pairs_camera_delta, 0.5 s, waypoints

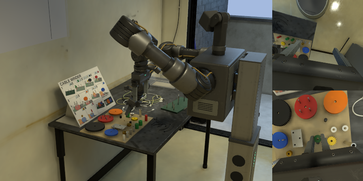R -51 137 2109, -40 79 45, 37 -31 88, 22. L 23 21 1701, 0 94 34, -46 30 -83, 110. Base. Camera 925, 0 -94 -34

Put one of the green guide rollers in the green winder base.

R: position x=+156 y=-81 z=+90 rotation rx=-0.1 ry=+10.0 rz=+3.3 grip=-22 | L: position x=+0 y=+0 z=+0 rotation rx=+0.0 ry=+0.0 rz=+0.1 | base forward=+0 left=+0 turn_left=+0.0
